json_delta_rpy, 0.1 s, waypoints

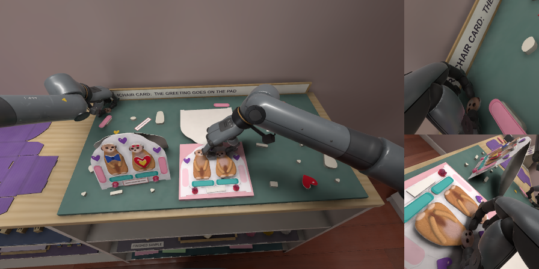R 480 -58 30, 4 -3 -100, -11 99 -4, 18, tips 18 22 108, 26 69 110, 6 44 66, -13 42 59. L 693 369 13, 13 20 -97, -90 43 -3, 10, tips 17 -27 108, 25 -63 109, 6 -45 65, -13 -42 58. Base. Camera 126 -1 554, 63 0 -77, -1 -100 0

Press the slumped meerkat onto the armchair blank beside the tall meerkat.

{"right": {"position": {"x": 2.1, "y": 0.9, "z": -0.8}, "rotation": {"roll": 2.2, "pitch": 0.1, "yaw": 0.4}, "grip": 0.03, "thumb": {"thumb_x": 0.8, "thumb_y": 2.1, "thumb_z": -1.1}, "index": {"index_x": 0.0, "index_y": -5.0, "index_z": -2.0}, "middle": {"middle_x": 0.0, "middle_y": 0.0, "middle_z": 0.3}, "ring": {"ring_x": 0.0, "ring_y": 0.0, "ring_z": 0.2}}, "left": {"position": {"x": 1.0, "y": 0.3, "z": -1.1}, "rotation": {"roll": 0.0, "pitch": 0.0, "yaw": -0.5}, "grip": 0.00, "thumb": {"thumb_x": 0.6, "thumb_y": -4.2, "thumb_z": -2.1}, "index": {"index_x": -0.1, "index_y": 4.7, "index_z": -2.0}, "middle": {"middle_x": 0.0, "middle_y": 0.0, "middle_z": -0.1}, "ring": {"ring_x": 0.2, "ring_y": 0.7, "ring_z": 0.4}}, "base": {"forward": 0.3, "left": 0.0, "turn_left": 0.0}}
